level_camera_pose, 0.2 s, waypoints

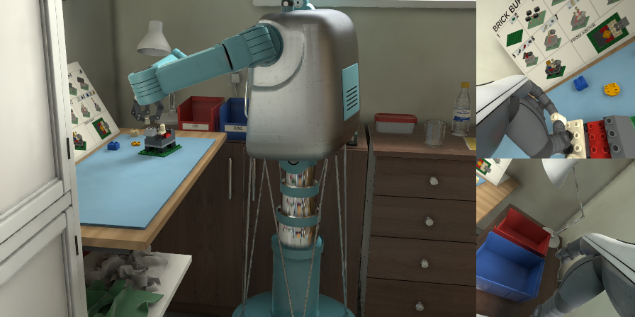R 134 272 2336, 0 100 0, -90 0 43, 96, tips 15 -12 123, 21 106 124, 4 106 125. L -293 445 1838, 0 100 0, 99 0 14, 3, tips 18 -33 106, 18 -59 108, 7 -44 63. Base. Camera 557, 0 29 96, 100 0 0
R534568834500600500410500543096t500500500i500500500m500500500 L427611709500600500599500514003t500500500i500500500m500500500 B500500500

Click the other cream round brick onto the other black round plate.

L428614712500600500599500513000t500496497i501506497
